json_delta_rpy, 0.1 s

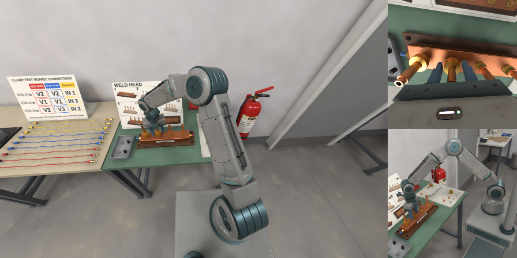R 496 340 72, 0 0 -100, 24 -97 0, 46. Base. Head -2 50. Camera 1 147 678, 65 -3 -76, -4 -100 0

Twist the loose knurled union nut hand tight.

{"arm": {"position": {"x": 0.5, "y": 0.1, "z": 0.5}, "rotation": {"roll": 0.0, "pitch": 0.0, "yaw": 1.0}, "grip": 0.06}}
